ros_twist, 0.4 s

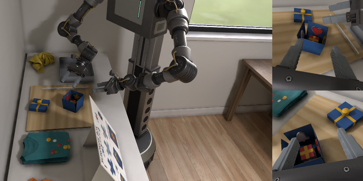R 488 -87 149, 82 17 -55, 20 -98 0, 72. L 437 97 192, 39 -81 -44, -90 -43 0, 52. Base. Camera 1304 975 1040, -68 -48 -56, -65 75 14

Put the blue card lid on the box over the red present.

right_twist: {linear: {x: 0.197, y: -0.087, z: -0.023}, angular: {x: 0.00, y: 0.07, z: -0.36}}
right_gripper: {position: 0.040}
left_twist: {linear: {x: 0.000, y: 0.000, z: 0.000}, angular: {x: 0.00, y: 0.00, z: 0.00}}
left_gripper: {position: 0.052}
cmd_vel: {linear: {x: 0.000, y: 0.000}, angular: {z: 0.000}}
